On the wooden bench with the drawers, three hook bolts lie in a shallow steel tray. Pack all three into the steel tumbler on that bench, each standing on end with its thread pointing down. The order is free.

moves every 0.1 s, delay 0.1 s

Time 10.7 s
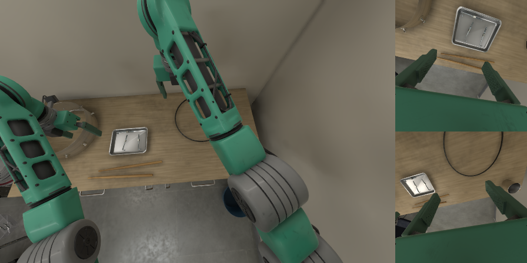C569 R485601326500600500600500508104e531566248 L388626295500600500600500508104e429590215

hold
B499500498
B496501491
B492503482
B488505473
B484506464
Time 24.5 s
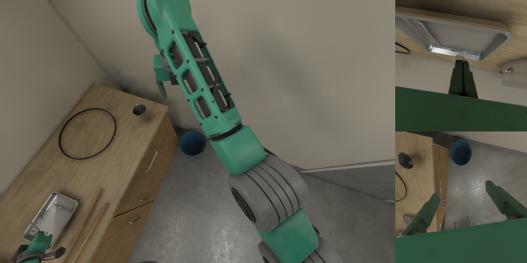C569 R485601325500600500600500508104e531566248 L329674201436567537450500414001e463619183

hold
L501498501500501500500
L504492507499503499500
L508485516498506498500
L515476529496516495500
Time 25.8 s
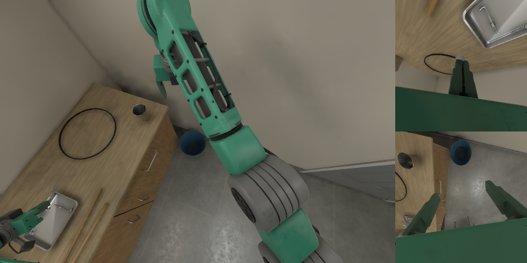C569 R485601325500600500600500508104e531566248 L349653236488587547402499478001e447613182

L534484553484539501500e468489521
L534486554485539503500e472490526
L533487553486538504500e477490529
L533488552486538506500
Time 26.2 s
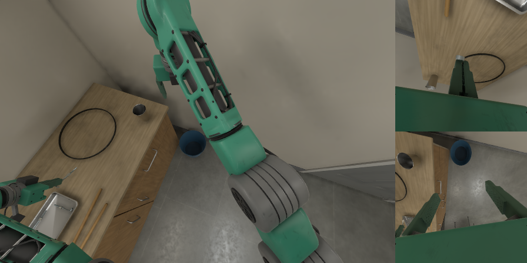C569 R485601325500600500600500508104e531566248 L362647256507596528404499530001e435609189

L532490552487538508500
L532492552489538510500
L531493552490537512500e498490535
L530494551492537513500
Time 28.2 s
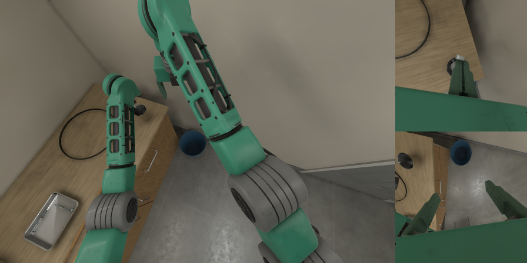C569 R485602326500600500600500508104e531567248 L413644351465584541577501564001e442607232

hold
hold
hold
hold
L499508502
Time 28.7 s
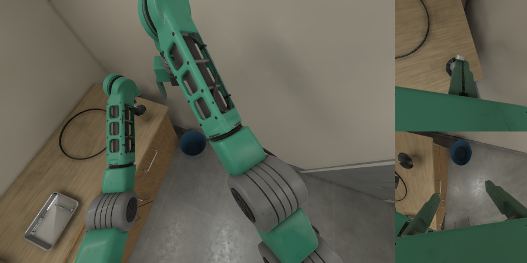C569 R485602325500600500600500508104e531567248 L413644351465584542577500564001e442607232

L499518505
L500532504
L500540502
L501545500
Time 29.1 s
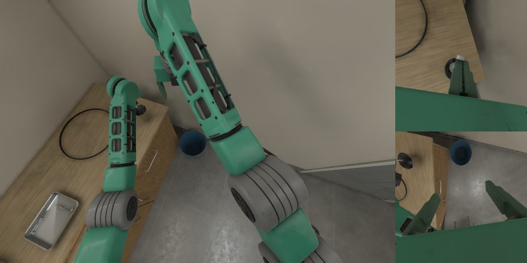C569 R485602326500600500600500508104e531567248 L413650353465584541577500564001e442608233

L500543499
L500534500
L500527500
L500518500
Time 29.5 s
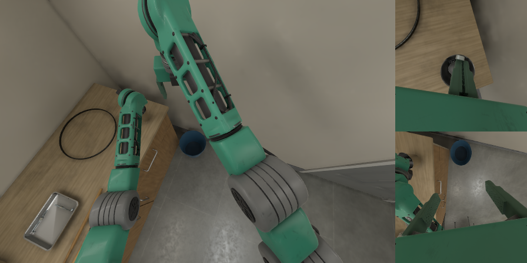C569 R485602325500600500600500508104e531567248 L413667352465584541577500564001e442611232

L500513500
L500509500
L500505500
L500502500
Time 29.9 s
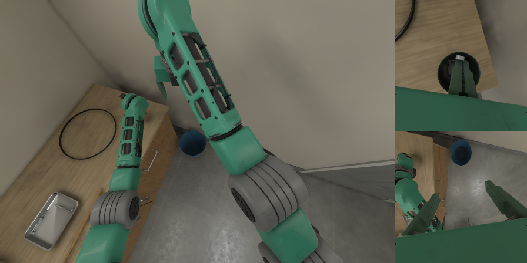C569 R485602325500600500600500508104e531567248 L413673353465584542577500564001e442611232

L500501500500500500510
L500501500500500500507
hold
hold
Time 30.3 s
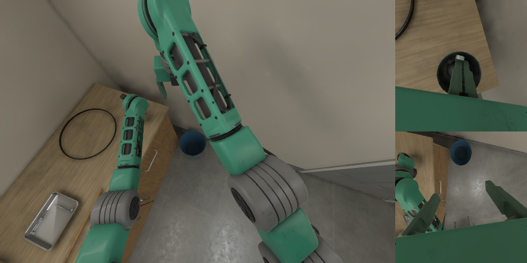C569 R485602325500600500600500508104e531567248 L413673353465584542577500564001e442611232

hold
hold
hold
hold
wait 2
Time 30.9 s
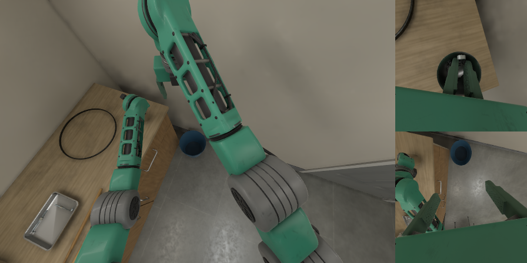C569 R485602325500600500600500508104e531567248 L413673353465584542577500564013e442611232

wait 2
L503491496
L506482493
L508470491
L505466488499499500500
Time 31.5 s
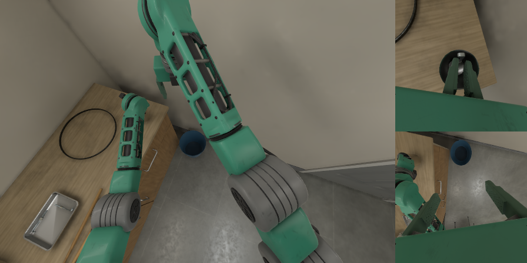C569 R485602325500600500600500508104e531567248 L415669351465584542577500564013e443612230

L490465474497493497500e498505486
L473471457494486494503
L459478442492480491500
L455482437491476489500
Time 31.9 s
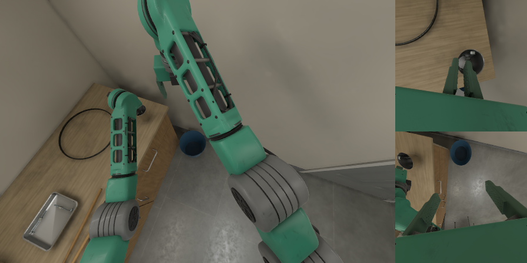C569 R485601325500600500600500508104e531566248 L409656339465587534569499572013e442613225

L454487435490473487500
L455490435491472486500
L454493435492473486500
L455496436493473485500
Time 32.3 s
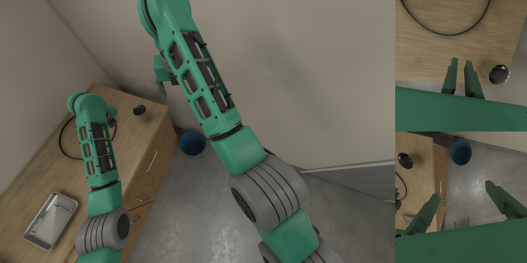C569 R485601326500600500600500508104e531566248 L392651315473595514540498591016e436612218

L455497436495473485500
L455499438496473485500
L455501438498473485500
L456503440499474484500
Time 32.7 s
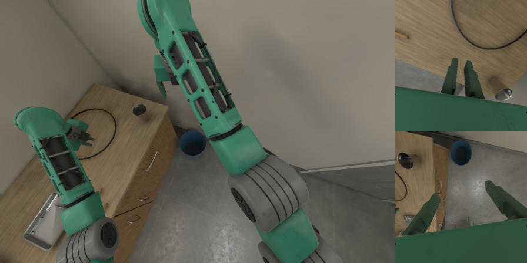C569 R485601326500600500600500508104e531566248 L377650294487599503511499599016e430610211

L456504440501474484500
L456506441502474485500
L456508442503475486500e480495482
L457509443504475487500e479497483
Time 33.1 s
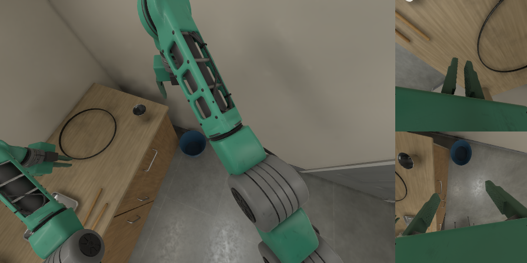C569 R485601325500600500600500508104e531566248 L359652268509600504472499596016e423606204

L456510444506475487500e478498483
L457511445507475488500
L457514445508476488500
L457516446509476489500
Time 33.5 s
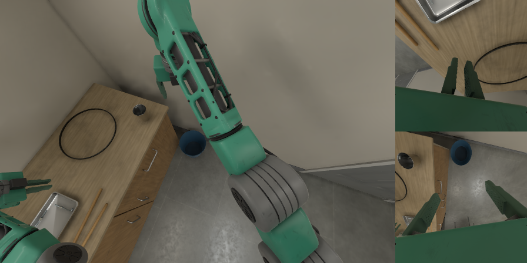C569 R485601325500600500600500508104e531566248 L342656247523596517442499581016e414605198

L457518447510476490500
L456521447510475491500
L457524448511475492500
L458527451511477494500
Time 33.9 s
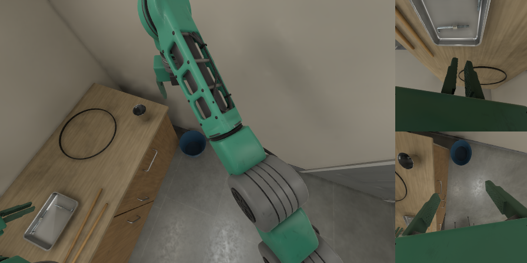C569 R485601325500600500600500508104e531567248 L325663226528588538419500558016e403603189

L463529455509481496500
L468529461507486498500
L475525470504492499500
L483519480
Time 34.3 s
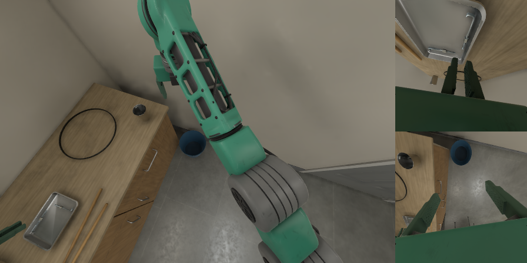C569 R485601325500600500600500508104e531566248 L312674209523581555407500537016e391601180

L491511490e492500496
hold
L500502500499500501500
hold
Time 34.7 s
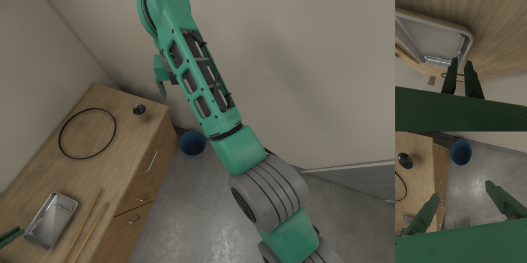C569 R485601325500600500600500508104e531566248 L308677205522580555407500536016e385600177

hold
hold
hold
L506506498500501500500
L511512496500502500500
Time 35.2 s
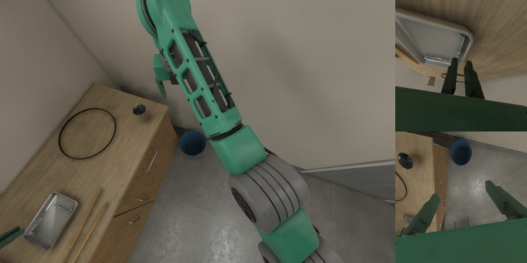C569 R485601325500600500600500508104e531566248 L308677205521581555407500536016e386600177

L511518496500502500500
L506519498
L501516500
L500513500
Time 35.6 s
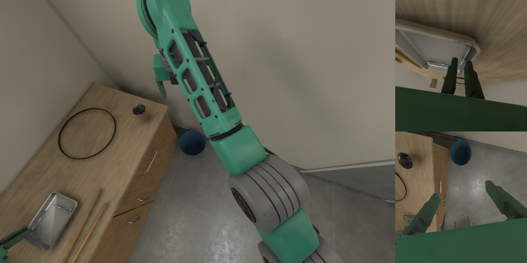C569 R485601325500600500600500508104e531566248 L312683204522581555408500538016e387602177

L501512500
L504512499
L508511498
L505501498
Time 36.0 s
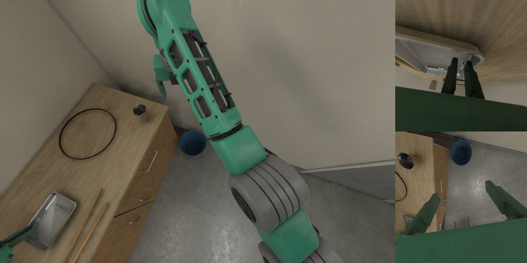C569 R485601325500600500600500508104e531566248 L312687204522581555408500538016e386603176

L506500498
L505500498
L505500498
L505499498
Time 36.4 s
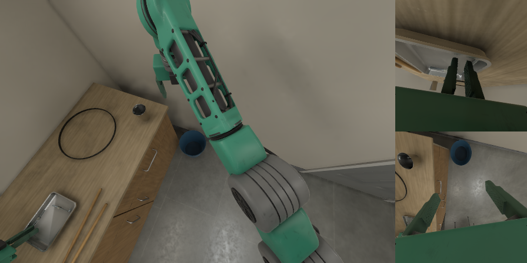C569 R485601325500600500600500508104e531566248 L314687203522581554408500538016e388604176

L503495499
L500493500
L495492502
L492495503
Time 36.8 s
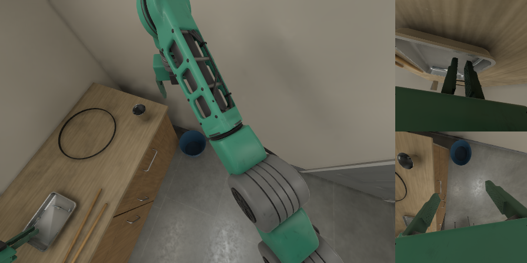C569 R485601325500600500600500508104e531566248 L315686202522581554408500538016e390605176

hold
hold
hold
hold
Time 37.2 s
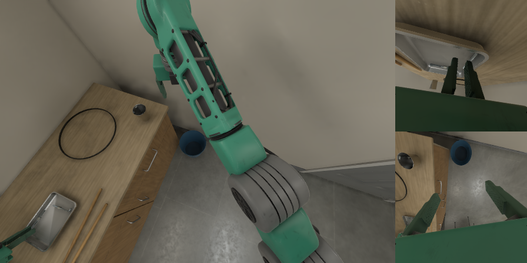C569 R485601325500600500600500508104e531566248 L313684203522581555408500538016e388603177

hold
hold
hold
L497501501500502500500
L495503501500503500500
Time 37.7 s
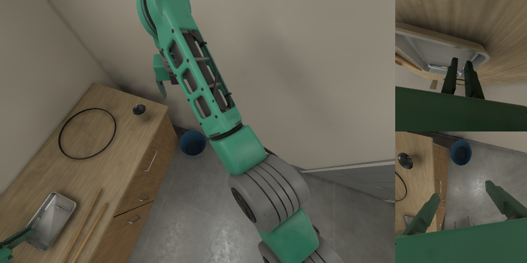C569 R485601325500600500600500508104e531566248 L313684203522581555408500538016e388603177

L495504501
L497506500
L500507500
L500505500
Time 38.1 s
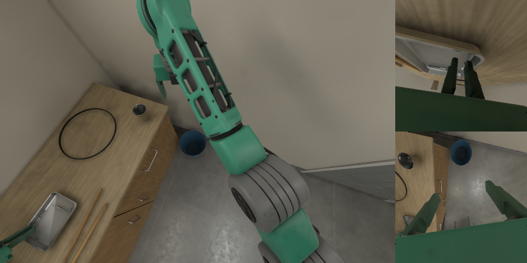C569 R485601325500600500600500508104e531566248 L311686203524581554409500541016e385601177

L502502499
L505502498
L508502497
L508502496
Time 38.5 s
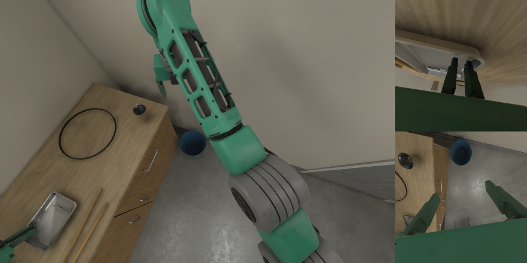C569 R485601326500600500600500508104e531566248 L312687203523581554409499541016e385602176

L509502496
L508502497
L504498499
L500494501
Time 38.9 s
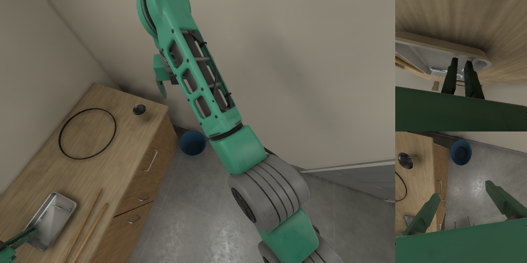C569 R485601325500600500600500508104e531566248 L314687202523581554409499541016e388604176

L494493503
L490493504
hold
L497498502
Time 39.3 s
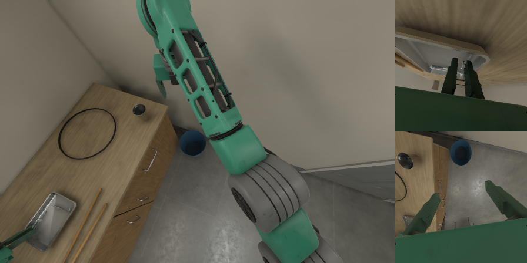C569 R485601325500600500600500508104e531566248 L313685203524581554409500541016e387602176

hold
hold
hold
hold
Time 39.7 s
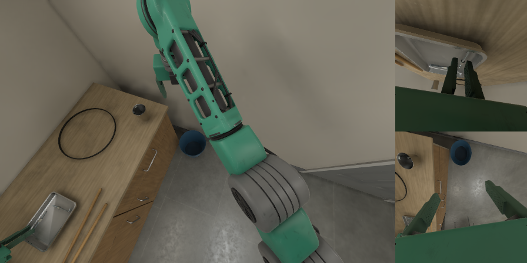C569 R485601325500600500600500508104e531566248 L312684203524581554409500541016e386601177

hold
L499504500500501500497
L497507500
L497508500
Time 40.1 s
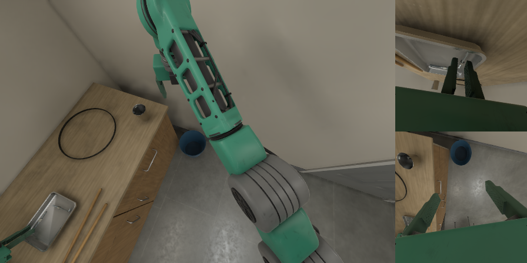C569 R485601325500600500600500508104e531566248 L312685203524581554409500541016e385601177

L498507500
L500507500
L500506500
hold
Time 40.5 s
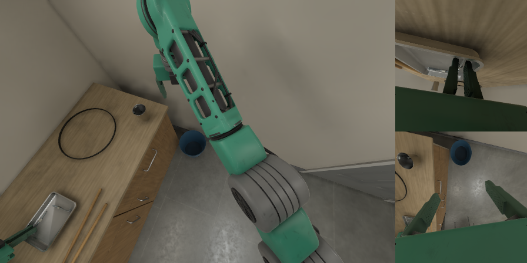C569 R485601325500600500600500508104e531566248 L311688203524581554409500541013e383600176

hold
hold
L501500500500500500487
hold
L500500500
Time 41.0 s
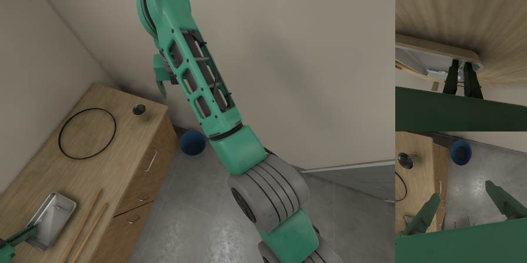C569 R485601325500600500600500508104e531566248 L311688203524581554409500541013e383600176

hold
hold
hold
hold
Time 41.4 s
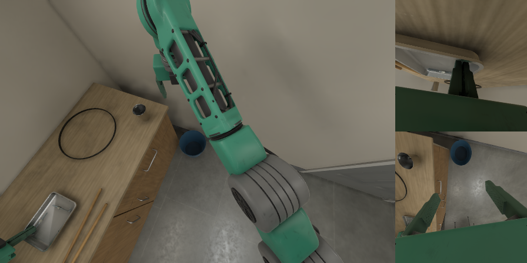C569 R485601325500600500600500508104e531566248 L311688203524581554409500541002e383600176

hold
L500496500
L500488500
L500479500
